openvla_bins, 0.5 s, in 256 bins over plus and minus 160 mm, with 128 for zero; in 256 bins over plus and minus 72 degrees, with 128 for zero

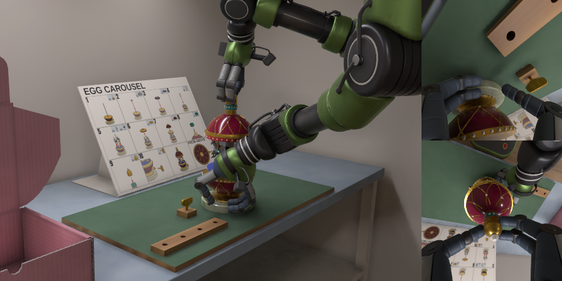R 42 -85 1137, -18 97 18, -30 12 -95, 17, tips 0 -17 128, 12 19 131, -12 14 129. L 21 147 1118, -27 82 50, -96 -23 -14, 30, tips 0 24 130, 12 -23 130, -12 -23 131. Base. Camera 422, 3 -97 -22

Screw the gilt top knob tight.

128 127 128 128 129 128 1 128 128 127 128 128 128 128 127 127 128 128 128 128 128 128 76 128 128 128 128 128 128 128 128 128 128 128 128
